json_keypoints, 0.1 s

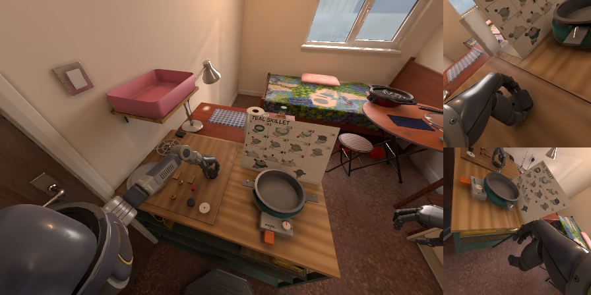R 415 -477 180, 0 0 -100, 65 76 0, 34, tips 15 22 124, 24 71 125, 6 71 125, -10 40 66, -21 39 60. L 554 213 26, -9 -19 -98, -89 46 0, 46, tips 15 -13 124, 24 -74 125, 6 -73 125, -10 -40 66, -21 -39 59. Base. Camera 112 23 676, 69 21 -69, 30 -96 0
{"right": {"points": [414.8, -476.3, 300.5, 397.7, -497.1, 180.5, 432.4, -456.0, 180.5], "thumb": [14.9, 22.2, 124.2], "index": [23.6, 71.1, 125.4], "middle": [6.1, 70.8, 124.9], "ring": [-9.8, 39.9, 66.0], "little": [-21.4, 38.6, 59.7]}, "left": {"points": [564.7, 235.3, 143.6, 524.4, 227.6, 26.1, 582.6, 197.6, 26.4], "thumb": [15.0, -13.0, 124.5], "index": [23.8, -74.2, 125.2], "middle": [5.8, -72.8, 125.3], "ring": [-10.0, -39.8, 65.8], "little": [-21.1, -38.7, 59.3]}, "base": [0.0, 0.0, 0.000]}

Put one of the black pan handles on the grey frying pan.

{"right": {"points": [414.8, -476.4, 300.5, 397.7, -497.2, 180.5, 432.4, -456.1, 180.5], "thumb": [14.9, 21.6, 124.0], "index": [23.6, 71.1, 125.3], "middle": [6.1, 70.6, 124.8], "ring": [-9.9, 39.8, 65.9], "little": [-21.2, 38.7, 59.8]}, "left": {"points": [564.4, 235.5, 145.0, 532.2, 223.6, 27.6, 574.3, 201.9, 27.8], "thumb": [18.0, -48.0, 115.5], "index": [21.8, -58.2, 121.2], "middle": [5.8, -60.8, 120.3], "ring": [-10.0, -39.9, 62.9], "little": [-20.1, -38.7, 56.3]}, "base": [0.0, 0.1, 0.000]}
